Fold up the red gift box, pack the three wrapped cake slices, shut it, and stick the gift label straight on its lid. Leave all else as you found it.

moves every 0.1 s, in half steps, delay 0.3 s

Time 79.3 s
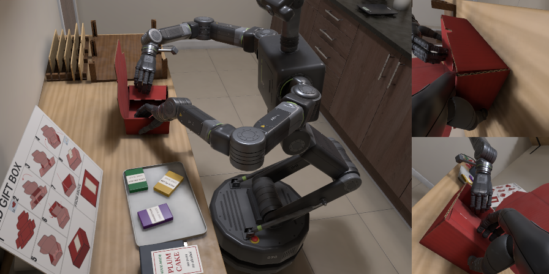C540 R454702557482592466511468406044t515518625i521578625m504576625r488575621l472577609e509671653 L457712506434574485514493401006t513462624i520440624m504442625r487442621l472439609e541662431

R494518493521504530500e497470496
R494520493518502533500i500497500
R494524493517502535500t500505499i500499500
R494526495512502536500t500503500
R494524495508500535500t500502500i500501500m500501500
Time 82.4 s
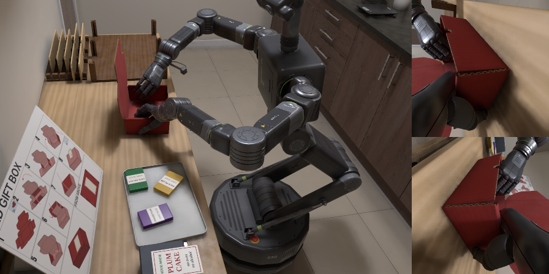C540 R449710560437576485512490401010t515535623i521560624m504561624r487561621l472564609e512666658 L457712506434574485514493401006t513462624i520440624m504442625r487442621l472439609e541662431

hold
R504502495504500506500t503520491i500494497m500496498
R506512496509500518500t503518493i500495498m500497498r500498500
R506518496511500523500t502515494i500496498e499510497
R506522496511500519500t502514495i500496499m500497499
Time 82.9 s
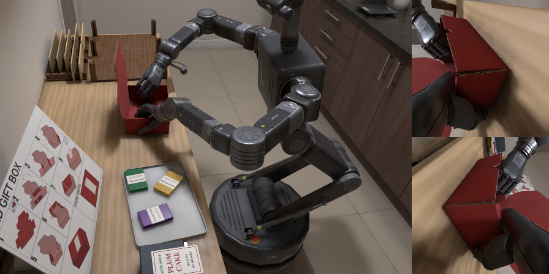C540 R449710560437576485512490401008t515537623i520559624m504560623r488560620l472564609e512666658 L457712506434574485514493401006t513462624i520440624m504442625r487442621l472439609e541662431

R504530495511500514500t502515494m501500500r500499500
R504536497511500514500t501515494i500497499
R502540501507498512500 Lt502487495i501499500m500503499r500502499
R501540503504498511500t502516494
Rt502516495
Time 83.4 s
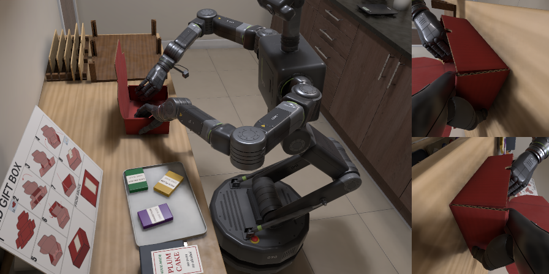C540 R450711560427568492511501401009t515535623i521559623m504559623r488559621l472564609e511666657 L457712506434573485514493401006t513462624i520440624m504442626r487442622l472439609e541662431

Ri500499500
hold
Rt504516495
hold
R498534504
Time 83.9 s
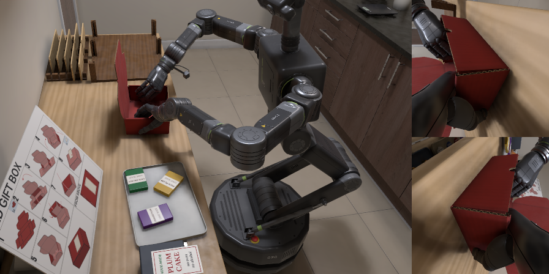C540 R450711560427568495511503401010t513534623i521559623m505560623r488559621l472564609e511666657 L457712506434573485514493401006t513461623i520440623m504441626r487442621l472439609e541662431

R497524505494496508500
R497512505489498504500
R496506505490498502500
R496500503495496502500
R496498503t504517494i500496499m499498500r500499500l500497500
Ri500495499
R500500500t502516494i500494498m500497500
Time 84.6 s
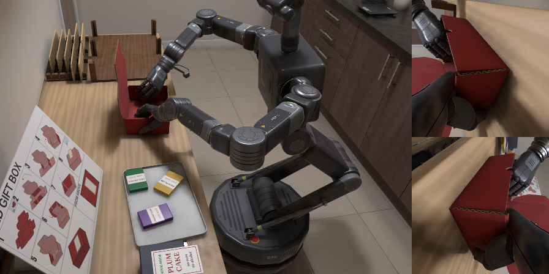C540 R450711560429570493510500401010t513534623i521559623m505560623r488559621l472564609e511666657 L457712506434573485514493401006t513461623i520440623m504442626r487442621l472439609e541662431

Rt501515495l500498500
Rt501514495i499495498
Rt500513496i499496499m500499500
Rt500511496i499497499
R500500500496498500500t501519493i500493498m500497499r500498500
R500498500489498499500t502528487i500488495m500494497r500497499
R500498500487496498500t502529486i500487495
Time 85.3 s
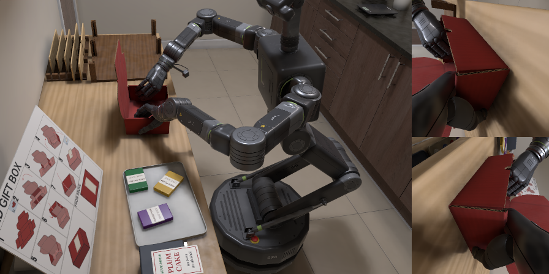C540 R450710560429570492511500401009t514535623i521559624m504559624r488559621l472560609e512666658 L457712506434573485514493401006t513461623i520440623m504442626r487442621l472439609e541662431

R501496498490496498500t503530486i499487495m500493497r500496499l500499500
Ri499489496m500494498
R504498497498498504500
R504498497500498504500t503529487r501496499
hold
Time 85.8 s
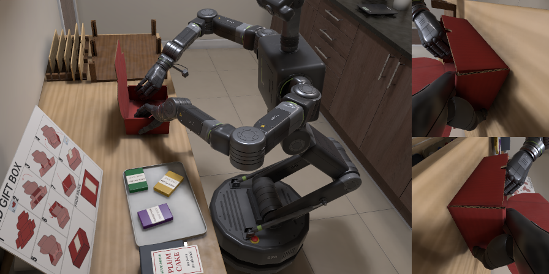C540 R449710560431571488511494401004t514537623i521555623m504557623r487558621l472560609e513666659 L457712506434574485514493401006t513462623i520440623m504442626r487442621l472439609e541662431

Rt502528486r501495498
hold
hold
R502504496500498504500t501523491i500494498m500497499r500496499
R504512497501498507500t500518493i500496499m500498499r500497499l501500500
R504518497504498511500t499515494i500498499m500499499
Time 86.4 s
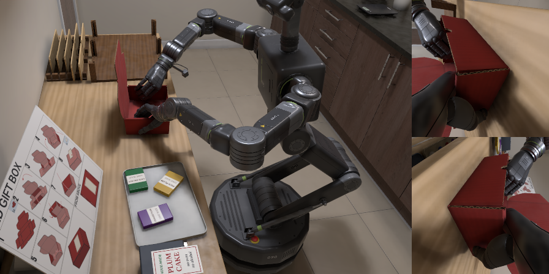C540 R449710560431571488511495401004t514537623i521556623m504557623r488557621l472559609e513666659 L457712506434574485514493401006t513462623i520440623m504442626r487442621l472439609e541662431

R504526497507498512500t499514495i499499499
R504532497508498515500t503513496m500500501r500498499
R503538499508498515500t503512496i499500500
R502538501505498513500t504512497m500501501
R501540503i500501501
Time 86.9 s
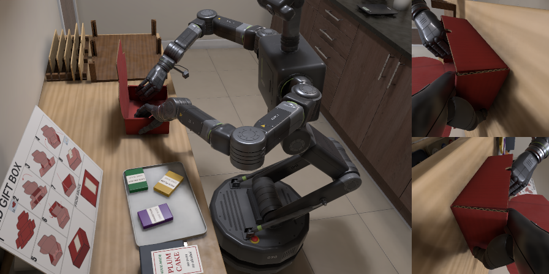C540 R450711560428568491511499401006t513536623i521556623m504557623r488557621l473559609e512667658 L457712506434573485514493401006t513462623i520440623m504442626r487442621l472439609e541662431

Rt503512497 Li501499501m501505499
Rt504512496
R498538504501496512500
hold
hold
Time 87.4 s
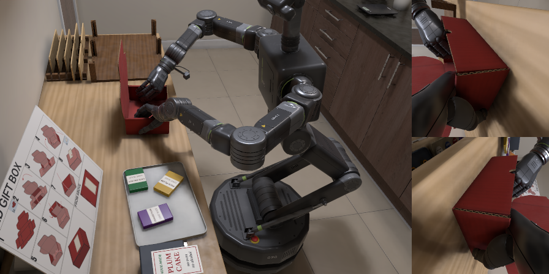C540 R450711560427568493511502401009t512533624i520557624m504558624r488556621l473559609e511667657 L457712506434573485514493401006t513462623i521440624m504442626r487442621l472439609e541662431

hold
R497502501500500500500 L497502501500500500500
hold
Rt504512497
Rt502510497 L502502501
hold
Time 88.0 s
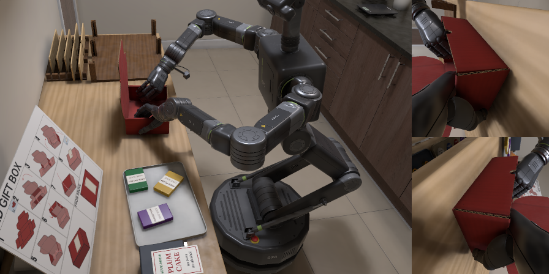C540 R450711560430571495511504401008t513534624i520557624m504558624r488556621l473559609e511666656 L457712506434573485515493401006t513462623i521440624m504442626r487442621l472439609e541662431

R503506499497498505500
R503516499494496508500
R504524502493496510500
R504534502498496513500
R503540504505496513500
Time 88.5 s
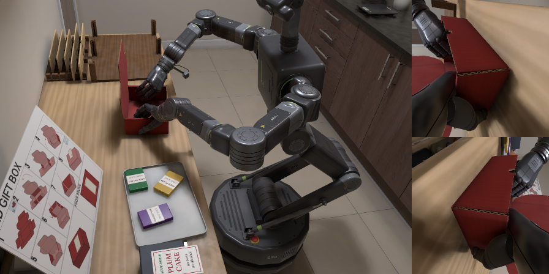C540 R450711560427568493511502401008t515535624i520557624m504558624r488556621l473559609e512667657 L457712505434573485514493401006t513462623i521440624m504442626r487442621l472439609e541662431

R503542504i500501500
hold
hold
R498540508498498513500
hold
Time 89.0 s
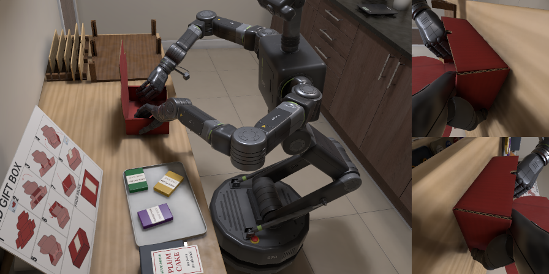C540 R450711559426566493512503401010t514532624i520557624m504558624r488556621l473559609e511668657 L457712505433573485514493401006t513462623i521440624m504442626r487442621l472439609e541662431

Lm500505497
R497502501500500500500 L497500501
hold
hold
R502502501t502511497i500499500l500499500
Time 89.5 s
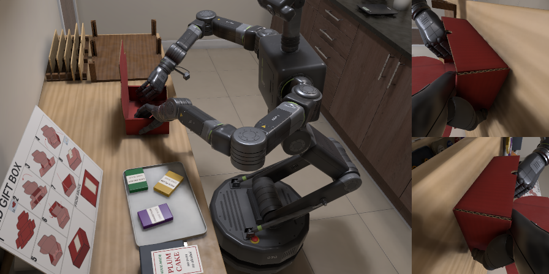C540 R450711559426567494511504401010t514533624i520558624m504558624r488556621l473559609e511668657 L457712505433573485515493401006t513462623i521440624m504442626r487442621l472439609e541662431

hold
L503502504
L505508504499504506500
L507514503499506511500
L507514503499506502500
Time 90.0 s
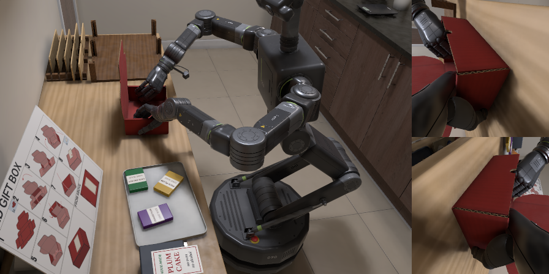C540 R449711559427568495510504401007t516535624i520557624m504558624r487556621l473559609e511667656 L457712505434573485515493401006t513462623i521440624m504442626r487442621l472439609e541662431

L505514504500504491500
L503512504502502492500t500487495r501501500
hold
hold
R503502499
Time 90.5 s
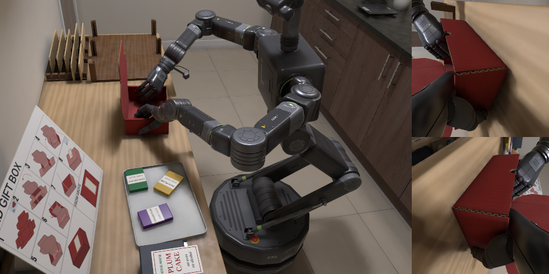C540 R449711559426568495510504401007t516535624i520557624m504558624r487556621l473558609e511667656 L457712505433573486512493401006t513462623i521440624m504443625r487443621l472439609e541662431

R503498499496498503500t500506498i501503500m500503500r500504501l499503500
R509482500491506500500t499495500i501509501m500509501r500505500l500508500
R517462501486514498500t499488500i501514501m500513501r500509500l499513500
R523438502480522495500t499486500i500512501m500511501r500513500l501510500
R527426504477526493500t499489500l500509500
R527420499475530493500t499495500r500508500
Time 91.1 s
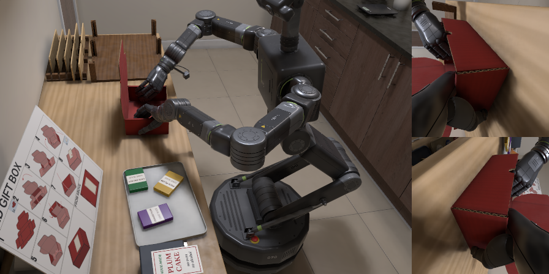C540 R450710559427568495509502400011t516534624i521560624m504561624r487559621l472561609e511667657 L457712505433573487512493401006t513462623i521440624m504443625r488443621l472439609e541662431

R524420496475530493500t500499500r500503500
R519418492477530493500e491480491
R517420488477530492500
R516420481476530491500
R515420478476530491500
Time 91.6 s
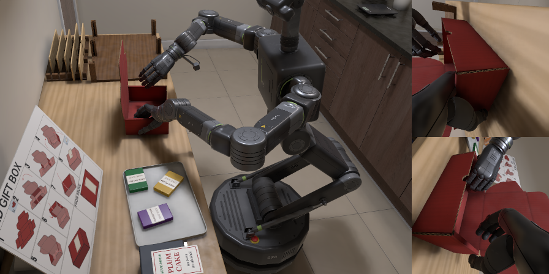C540 R456692559430572498485482403036t515521624i521572625m504572625r487572621l473574609e513667659 L457712505433573487512493401006t513462623i521440624m504443625r488443621l472439609e541662431

R514420480477530493500
R512418479475532493500
R507420477476532491500e472458451 Lt502486496m500503499
R502420472476530491500
R497422470477530492500
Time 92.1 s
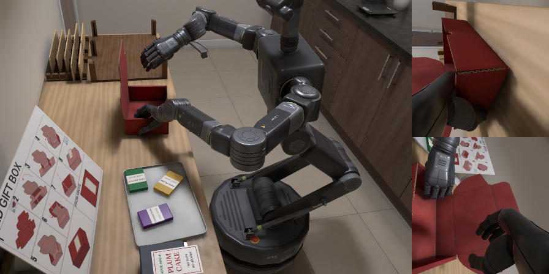C540 R460672555436577500459465416036t515521624i521572625m504572625r487573621l473574609e508660652 L457712505433573487512494401006t513462623i521440624m504443625r488443621l472439609e541662431

R490426469477530492500
R484428468477530493500
R478430467475530493500
R466442469475530493500
R456456471475530493500e489474439
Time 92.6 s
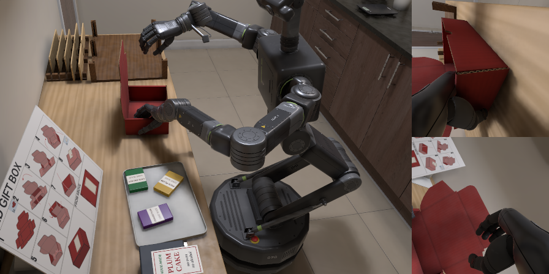C540 R460652548443582500435454439036t515521624i521572625m504572625r487573621l473574609e501650638 L457712505433573487512493401006t513462624i521440624m504442626r488443621l472439609e541662431

R442474473477530493500e490484442
R433484477477530493500e491492445
R436496481479526492500e491500449
R447500486483520494500e494502462
R468500494490512498500
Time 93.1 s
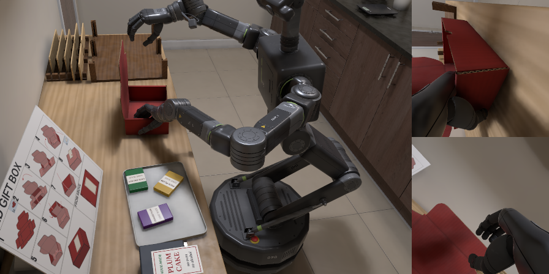C540 R451639539448586496419450470036t515521624i521572625m504572625r487573621l473574609e498642621 L457712505433573487512493401006t513462624i521440624m504442626r488443621l472439609e541662431

hold
R500498504499502502500
hold
hold
hold
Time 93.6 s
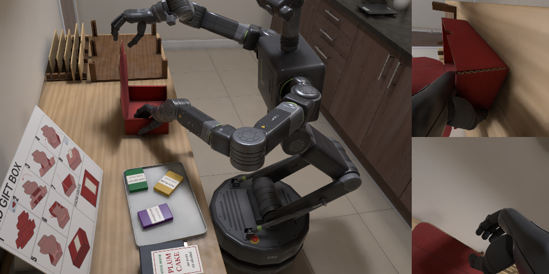C540 R440639535452587493413452489036t515521624i521572625m504572625r487573621l473574609e496642613 L457712505433573487512493401006t513462624i521440624m504442626r488443621l472439609e541662431

hold
R500498504
hold
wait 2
R496516500501500498500t500505500i500496500m500495500r500495500l500496500
R493534497500500496500
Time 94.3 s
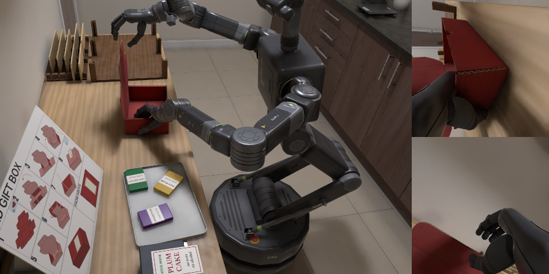C540 R440639536451587493414451489036t515521624i521572625m504572625r487573621l473574609e496642613 L457712505433573487512493401006t513462624i521440624m504442626r488443621l472439609e541662431

R495544497500500496500i500496500m500495500l500495500
R500536500t500504500i500496500m500495500r500496500l500495500
R501526503i500496500m500495500r500496500l500495500
R501518503t500503500i500496500m500495500r500496500l500495500
R501510503t500503500i500496500m500495500r500496500l500494500
Rt500503500i500496500m500495500r500496500l500494500
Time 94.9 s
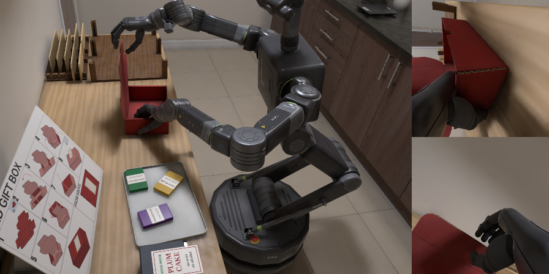C540 R439647535453588494412453489025t515526624i521568625m504566625r487567621l472569609e495646613 L457712505433573487512493401006t513462624i521440624m504442626r488443621l472439609e541662431

Rt500503500i500496500m500495500r500496500l500494500
Rt500504500i500496500m500495500r500495500l500494500
Rt500504500i500496500m500495500r500495500l500494500
Rt500504500i500496500m500494500r500495500l500494500
Rt500499500i500495500r500495500l500499499
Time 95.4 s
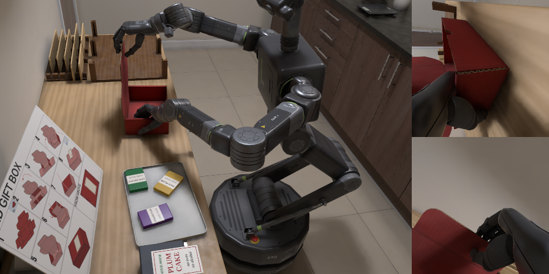C540 R439649535453588494412453489014t515531624i521561625m504558626r487561621l472561610e495648614 L457712505433573487512493401006t513462624i521440624m504442626r488443621l472439609e541662431

R503498504501500503500i500495500r500495500l501500499
R514500504498500513500i500495500r500496500
R524502505496502527500t500503500i500499500r500496500
R537506506496502536500t501515496i500495497m500496498r500495500e502516529
R542510509495500538500t502527490i499490494m501493496e502516528
